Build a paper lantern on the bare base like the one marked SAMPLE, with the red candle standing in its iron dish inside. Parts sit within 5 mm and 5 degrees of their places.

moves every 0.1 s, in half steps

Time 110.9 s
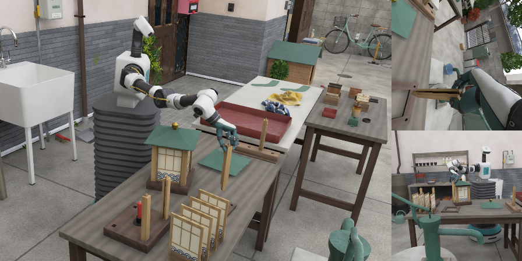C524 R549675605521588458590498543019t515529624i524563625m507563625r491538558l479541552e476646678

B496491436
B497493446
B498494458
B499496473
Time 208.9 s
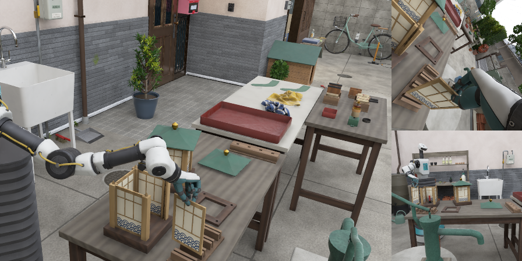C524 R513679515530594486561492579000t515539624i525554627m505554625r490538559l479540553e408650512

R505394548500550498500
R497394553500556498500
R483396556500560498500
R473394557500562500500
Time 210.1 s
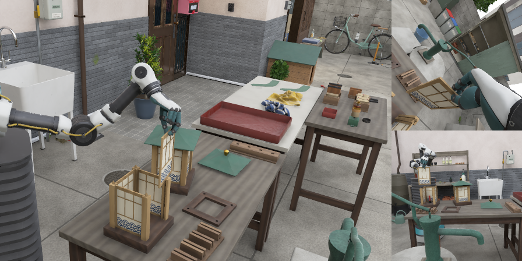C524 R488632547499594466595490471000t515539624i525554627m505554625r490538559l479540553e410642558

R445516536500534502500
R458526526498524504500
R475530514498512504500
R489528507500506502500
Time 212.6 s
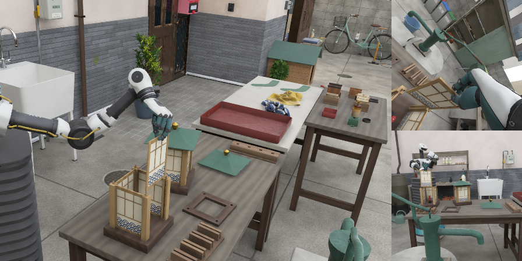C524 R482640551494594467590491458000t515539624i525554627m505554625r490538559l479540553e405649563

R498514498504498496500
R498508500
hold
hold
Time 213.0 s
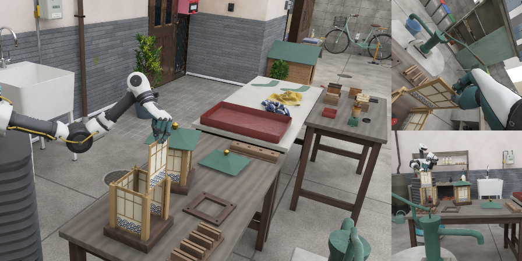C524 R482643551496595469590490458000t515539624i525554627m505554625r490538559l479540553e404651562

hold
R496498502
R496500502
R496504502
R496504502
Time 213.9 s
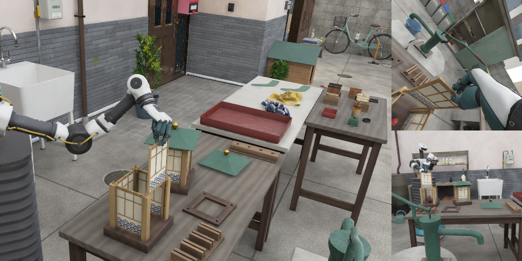C524 R482646551496595469590490458000t515539624i525554627m505554625r490538559l479540553e403653562

hold
hold
hold
R496512500
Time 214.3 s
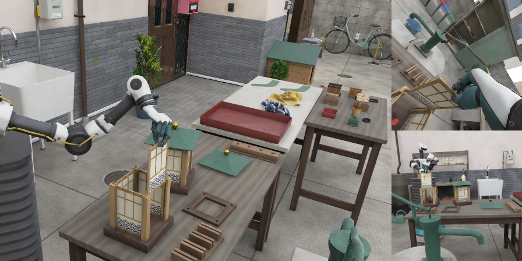C524 R482646551496595469590490458000t515539624i525554627m505554625r490538559l479540553e403654562

R496530500
R498550500
R498562500
R496576498
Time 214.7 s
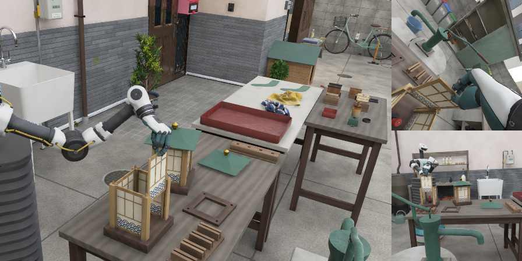C524 R482658551496595469590490458000t515539624i525554627m505554625r490538559l479540553e400660560

R496580500
R496582500
R496582502
R496582502
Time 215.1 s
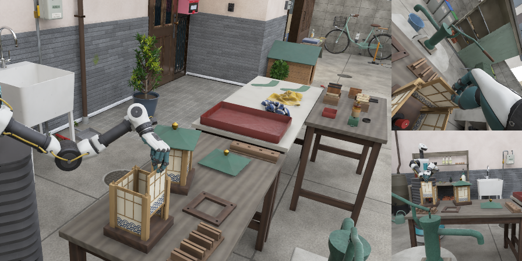C524 R482676551496595469590490458000t515539624i525554627m505554625r490538559l479540553e395669558

R498582502
R498576500
R496568500
R496550500
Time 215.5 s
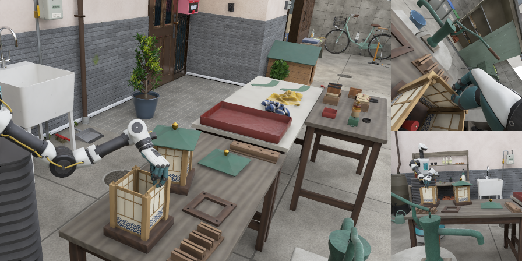C524 R482691551496595469590490458000t515539624i525554627m505554625r490538559l479540553e390675555

R496532500
R498512502
hold
hold
hold
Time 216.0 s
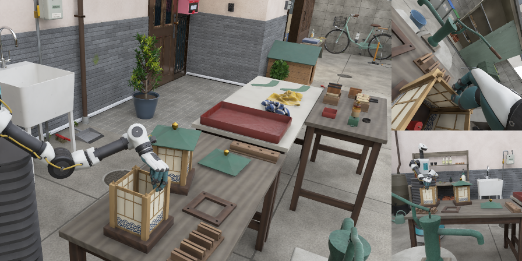C524 R482694551496595469590490458000t515539624i525554627m505554625r490538559l479540553e388676555

R498498500t501513495i498495498m500494497
Rt501500500i500499500m500499500
Rt500498500i500502500m500502500
Rt500496500i501507501m500504500
Rt500492500i500511500m500509500r500500502l500500502
Rt500492500i500512498m500507500l500498502
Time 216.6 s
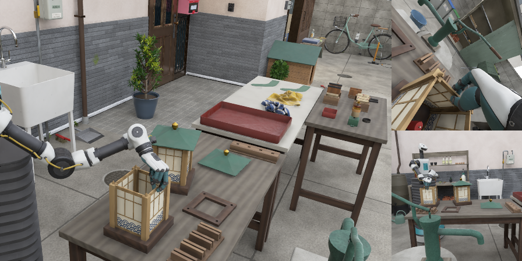C524 R482695551496595469590490458009t515534624i525558628m505559625r490537559l479540553e388676555

Rt500496500i498504497m501504500r500501505l500499505
Ri499501498r500501503
Rt500501500
Rt500501500r500501501l500500502
Rr500501501
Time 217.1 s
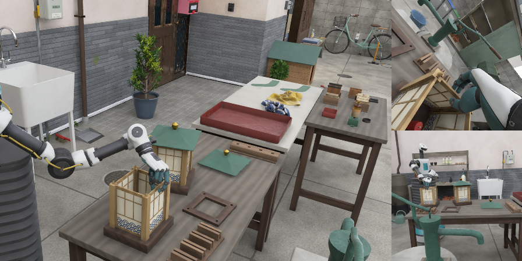C524 R482695551496595469590490458018t515530624i524563625m506563625r490539564l479539558e388676555

Rr500501501l500500502
Rr500501501
Rr500501501
Rr500501501
R498494502t500494500i500506500m500507500
R496482502t500482500i500518500m500519500r500500501
R496470500500498500500t500481500i500518500m500519500
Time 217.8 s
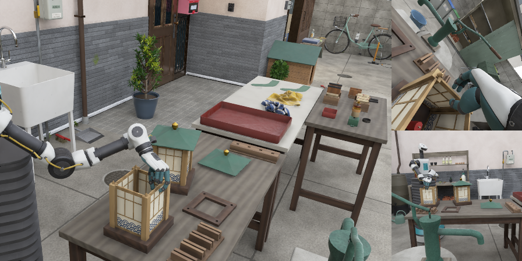C524 R482694551496595469590490458031t515524625i524570625m506570625r490540566l478539560e389676555

R498458500500492504500
R502454502501484508500
R504460504501474512500
R506468503499464514500
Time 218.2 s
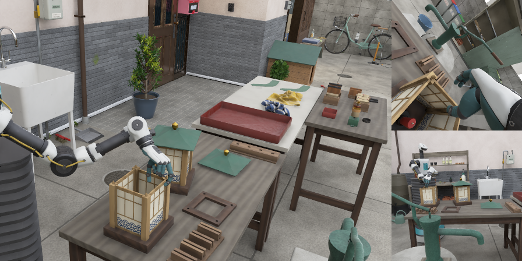C524 R482686551495595469595495468057t515511624i524582625m506583625r490540566l478539560e391673555

R511470505499454514500
R515470505501448514500
R520472504501444510500
R526472503503440506500
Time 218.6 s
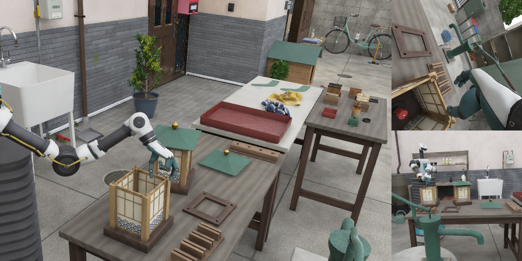C524 R486681552497594467600504503057t515511624i524582625m506583625r490540566l478539560e395671551

R528474501502438504500
R528474499502438504500
R526476499504440504500
R524476500505440506500
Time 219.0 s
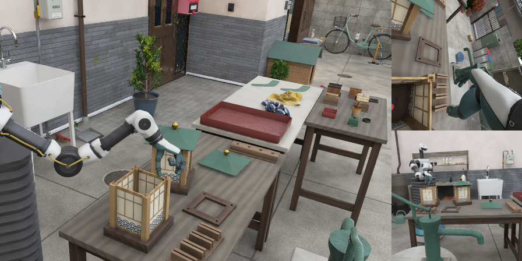C524 R493676552508595470589507545057t515511624i524582625m506583625r490540566l478539560e400666543

R520476500507442505500
R516476500508444503500
R512480501510452503500
R508482501510458503500
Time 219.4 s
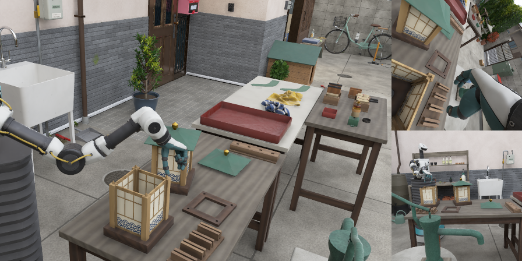C524 R497673552515597479565506576057t515511624i524582625m506583625r490540566l478539560e406659536

R504484500510466503500
R502486500510472501500
R500490500508480501500
R500492500504486502500
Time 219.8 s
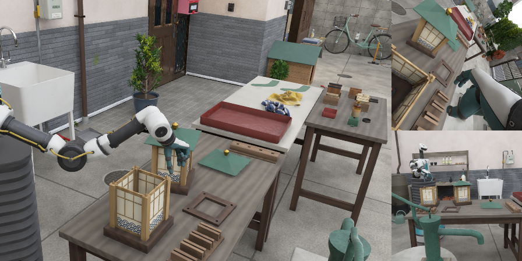C524 R499671552517598489548502588057t515511624i524582625m506583625r490540566l478539560e409654532

R498494500
R498494500502498500500
hold
hold
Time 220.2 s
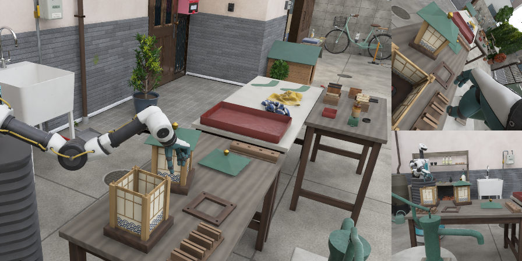C524 R499670552517598491545501589057t515511624i524582625m506583625r490540566l478539560e410652531

hold
B502502498
B508508494
B517516487
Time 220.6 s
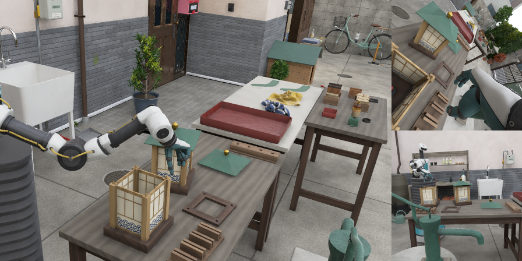C524 R499670551517598491546500589057t515511624i524582625m506583625r490540566l478539560e410652532

B526524480
B534531475
B539535472
B542538469
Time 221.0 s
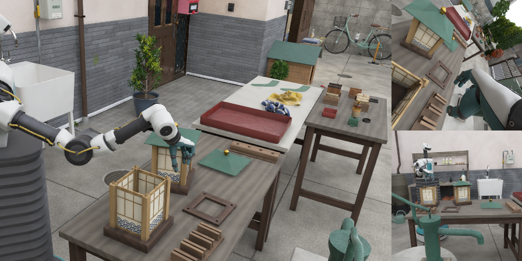C524 R504670556516598489552501586057t515511624i524582625m506583625r490540566l478539560e414652543

B542537469
B540536470
R496496496 B535532473
B529527477
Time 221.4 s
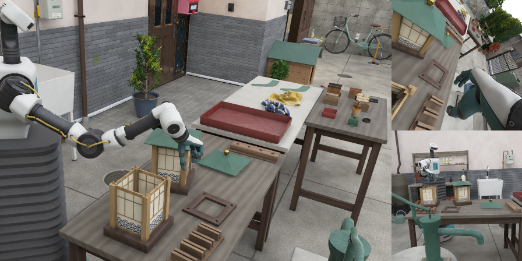C524 R512671561515598488559501581057t515511624i524582625m506583625r490540566l478539560e420652555

B522520483
B514512490
B506505496
B505508495
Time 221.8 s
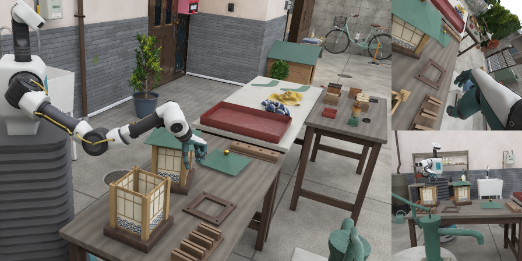C524 R515671562514598487562501578057t515511624i524582625m506583625r490540566l478539560e423653559

B512518488
B521529481
B529538476
B534545472
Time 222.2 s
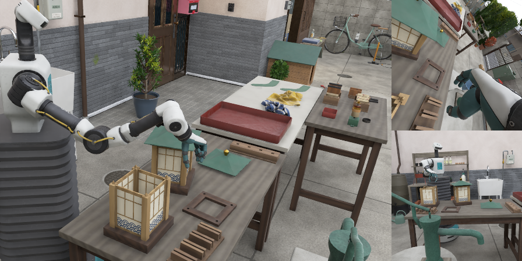C524 R515670563514598487565500576057t515511624i524582625m506583625r490540566l478539560e425653568

B537550468
B537550468
B534545470
B530540473
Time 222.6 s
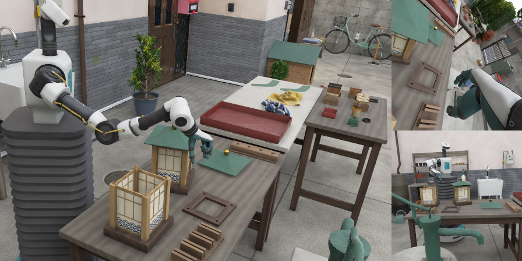C524 R522670574512598485573501569057t515511624i524582625m506583625r490540566l478539560e431652583

B525533478
B517523485
B509512492
B504506496
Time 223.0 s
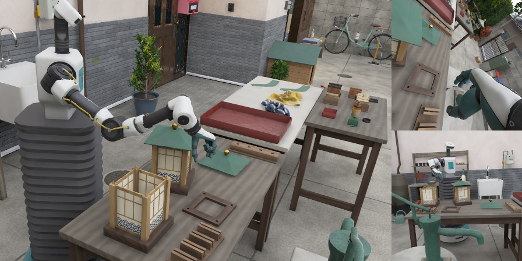C524 R525671576512598485576501565057t515511624i524582625m506583625r490540566l478539560e434653590

B505512493
B511525485
B517538477
B522548472
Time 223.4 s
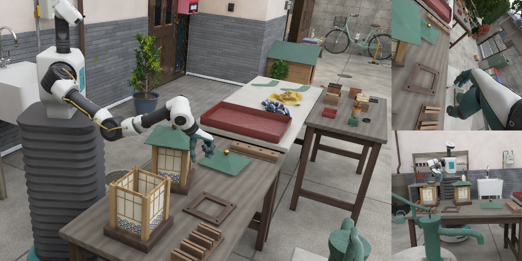C524 R523670577511598485579500562057t515511624i524582625m506583625r490540566l478539560e435653598

B525555468
B526556466
B525553467
B523549470
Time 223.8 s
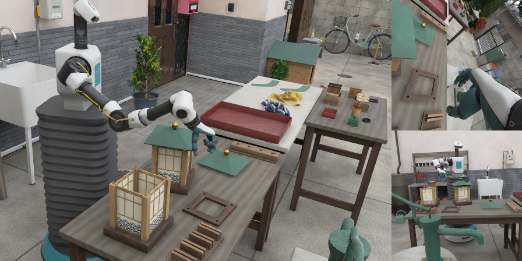C524 R525670588509598483584501554057t515511624i524582625m506583625r490540566l478539560e438652615

B519541475
B514530481
B509519488
hold
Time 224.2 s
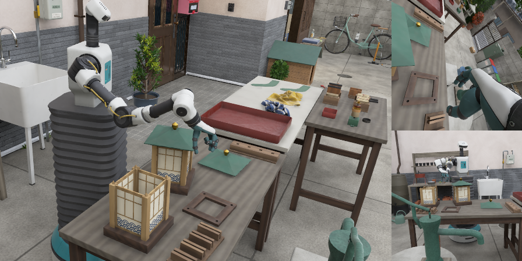C524 R527670592508598483587501549057t515511624i524582625m506583625r490540566l478539560e440652624

hold
hold
hold
hold
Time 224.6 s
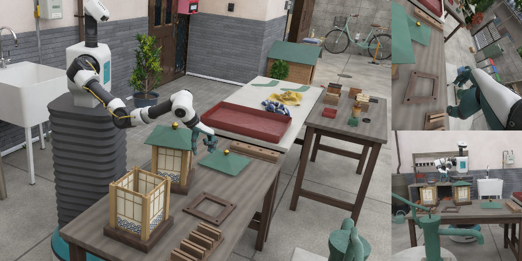C524 R525671590509598483588501548057t515511624i524582625m506583625r490540566l478539560e440652624

hold
hold
hold
hold
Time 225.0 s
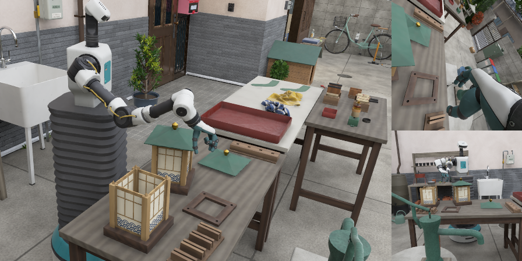C524 R526670592509598483587501549057t515511624i524582625m506583625r490540566l478539560e441652624

R496498502
R498504504e502504500
R500512504e502516498
R498526504e502530498
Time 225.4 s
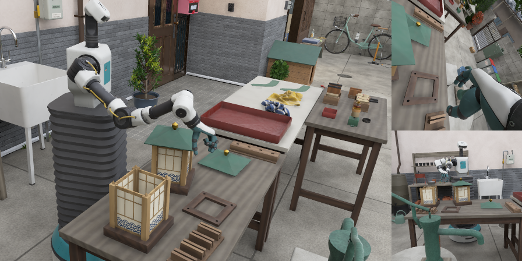C524 R526672591509598483587501548057t515511624i524582625m506583625r490540566l478539560e441654625

R498534502e502540496
R498542502e502546496
R498550502e500552496
R498546502500500500500e500550496
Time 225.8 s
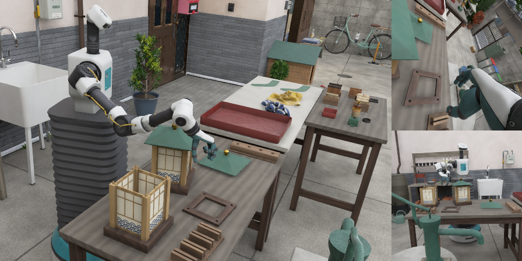C524 R526682591508598483587501549057t515511624i524582625m506583625r490540566l478539560e440664624

R498540502e501548494
R498536502e503546494
R496540502e501548494
R498536502e501546494
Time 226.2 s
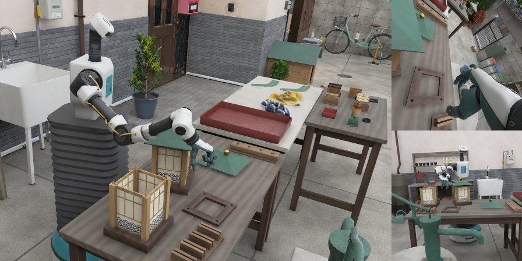C524 R526691591508598483587501549057t515511624i524582625m506583625r490540566l478539560e441674623

R498536502e503546494
R498538504e503548494
R498538504e503548494
R498536502e503546494
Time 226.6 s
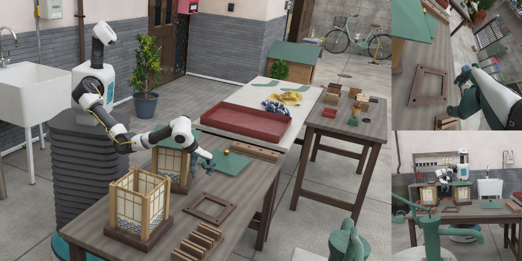C524 R526699591508598483587501549057t515511624i524582625m506583625r490540566l478539560e441685622

R498536502e503546494
R496536502500500502500e503546494
R496538502e503548492
R498538502e503550492
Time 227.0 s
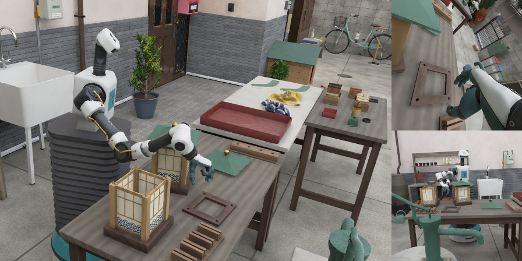C524 R526709591507598483587502549057t515511624i524582625m506583625r490540566l478539560e441695621

R500538502e503552492
R498540502e501556490
R498542502e501556490
R498538502e501554490
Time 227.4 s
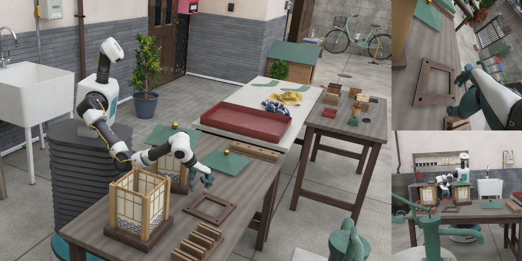C524 R526718591507598483587502549057t515511624i524582625m506583625r490540566l478539560e442706619

R498536502e501554488
R496536502500500498500e501556488
R498534502e503554486
R498522502e507548485
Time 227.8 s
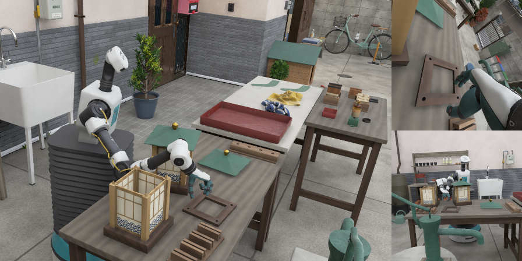C524 R526726591508598483587501549057t515511624i524582625m506583625r490540566l478539560e442718617

R498510502e507530489
R496498502
hold
hold
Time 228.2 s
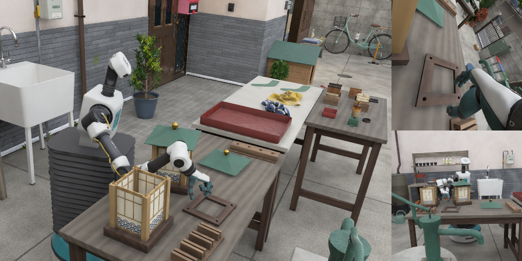C524 R526727591509598483587501549057t515511624i524582625m506583625r490540566l478539560e443722615

R498502502500500500500
R500502502
hold
R500500502498498500500
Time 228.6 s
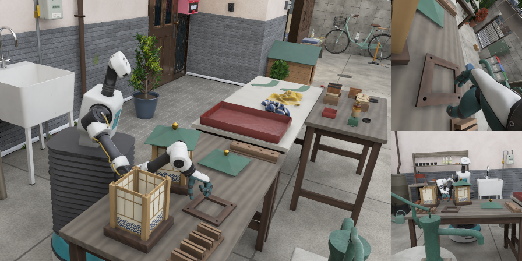C524 R526727591509598483587501549057t515511624i524582625m506583625r490540566l478539560e443722615

R502502502492492501500
R506506501488486501500
R510512501484480504500
R514518497484470506500
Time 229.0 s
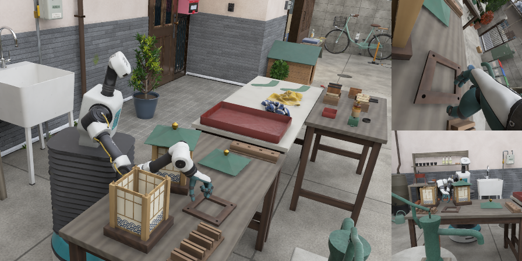C524 R528729591509597477583505556057t515511624i524582625m506583625r490540566l478539560e445721617

R517526488487460507500
R517530484497458508500
R512530483509462509500
R505524485519468506500
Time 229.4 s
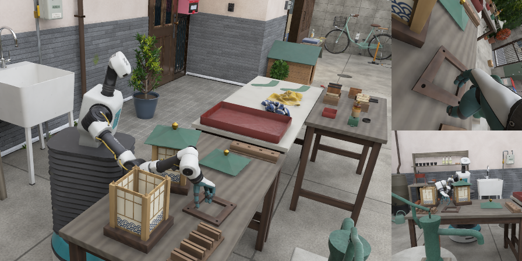C524 R531735588510597477564511576057t515511624i524582625m506583625r490540566l478539560e452713619

R499516490524474502500
R493514495522484498500
R494518499512492499500
R496520500
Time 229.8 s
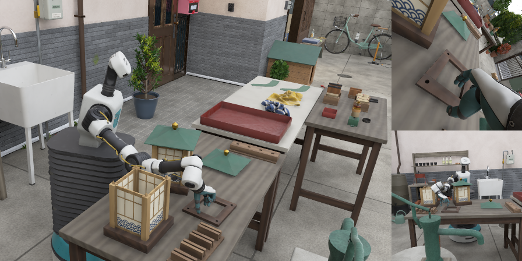C524 R531740586512599492553500585057t515511624i524582625m506583625r490540566l478539560e455704616

R498510504
R496502504
hold
hold
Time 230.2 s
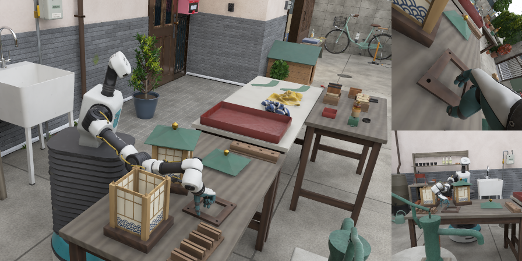C524 R531742586512599492553500585057t515511624i524582625m506583625r490540566l478539560e455705616

hold
R496508504t500507500i500495500m500495500
R494520505500500498500
R494528505i500495500m500495500
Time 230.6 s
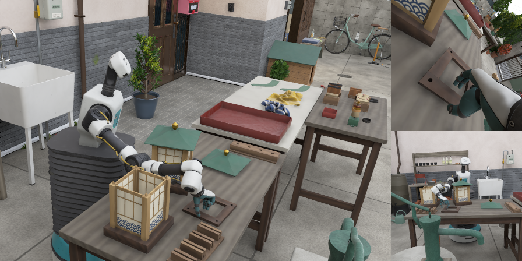C524 R531745586512599492553500585047t515516625i524578625m506579625r490540566l478539560e454706617

R494526503t500504500i500495500m500495500
R496518502t500504500m500495500
R496512504t500504500i500496500m500495500
Rt500504500i500496500m500495500
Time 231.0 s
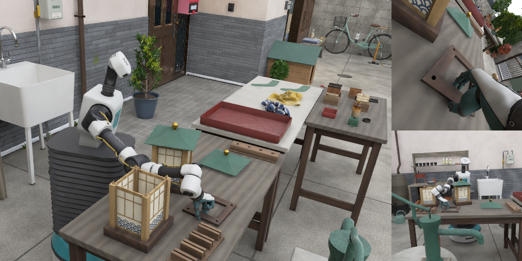C524 R531749586512599492553500585038t515520625i524573625m506573625r490540566l478539560e453708617

Rt500504500i500496500m500495500
Rt500504500i500496500m500495500
Rt500499500i500496500m500500499
Rt500505499i499498500m500497499
Rt501518495i499493498m500492497r500501498l501501498
Rt503529491i498488497m499487496r500500497
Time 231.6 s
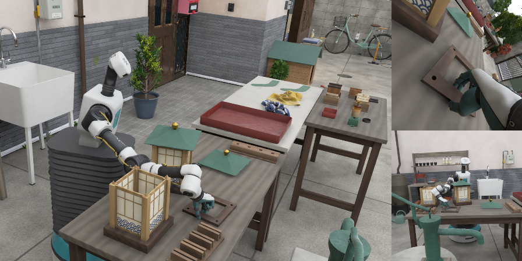C524 R531749587512599492553500585031t515523624i524570625m506570625r490540565l479539559e453708617

Rt503532489i498486496m499485495l501500497
R498496502500500500500i498485496r500500497l500500497
Rm500484495r500500497
Rr500500497l500500498
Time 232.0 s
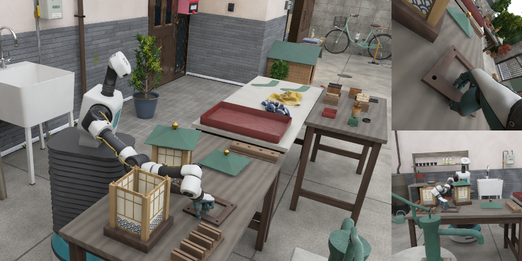C524 R531749586512599493553500585030t515524624i523569625m506569625r490540561l479540556e454708617

Rr500500497l501501498
hold
Rm499485494r500501497l500501498
hold
R494496505l500500498
Rr499501498l500501498
